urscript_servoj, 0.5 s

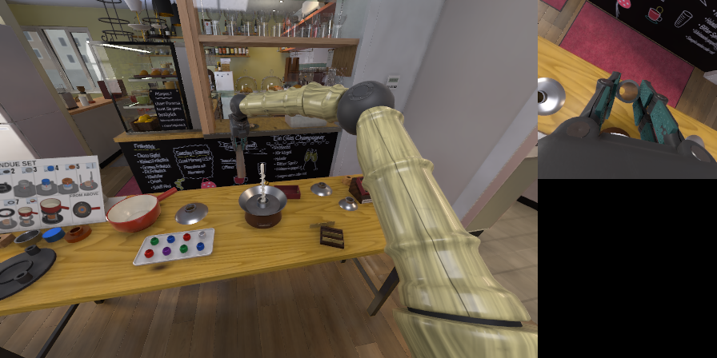R joints 120 12 54 62 117 57 30, 1022 -8 1102, 43 10 -90, 22 -98 0, 32. Torso joints 574. Base. Camera 138 -15 1444, 83 -14 -53, -17 -99 0
servoj([2.0949, 0.2072, 0.9350, 1.0894, 2.0442, 1.0029, 0.5161])
rq_move(182)
set_torso([0.574])
set_base([0.000, 0.000, 0.0000])

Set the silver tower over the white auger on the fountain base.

servoj([2.1008, 0.2075, 0.9392, 1.0844, 2.0466, 1.0113, 0.5125])
rq_move(255)
set_base([0.000, 0.000, -0.0003])
